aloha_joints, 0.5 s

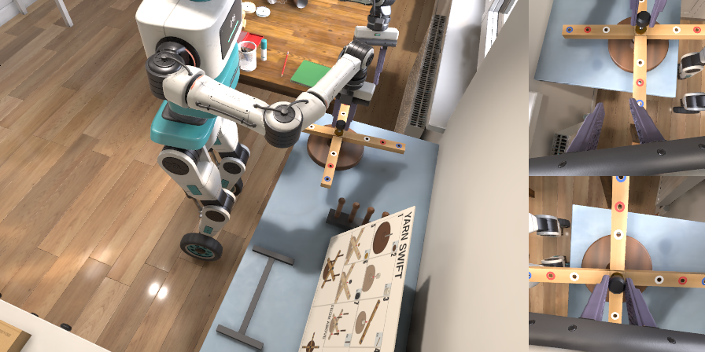R joints 85 17 -82 82 -96 95 -15, 497 -48 950, 0 1 -100, 99 -17 0, 30. L joints 73 35 -60 79 -94 91 -43, 558 149 974, 5 -36 -93, -99 -12 -1, 48. Torso joints 384. Base. Camera 437 -902 1810, -12 57 -81, 98 22 1
[1.269, 0.609, -1.050, 1.378, -1.634, 1.581, -0.756, 0.37, 1.475, 0.293, -1.433, 1.433, -1.672, 1.660, -0.269, 0.23, 0.384, 0.000, 0.000, 0.000]

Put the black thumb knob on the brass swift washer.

[1.269, 0.609, -1.050, 1.379, -1.634, 1.581, -0.756, 0.37, 1.466, 0.296, -1.438, 1.435, -1.679, 1.651, -0.270, 0.19, 0.384, 0.000, 0.000, 0.000]
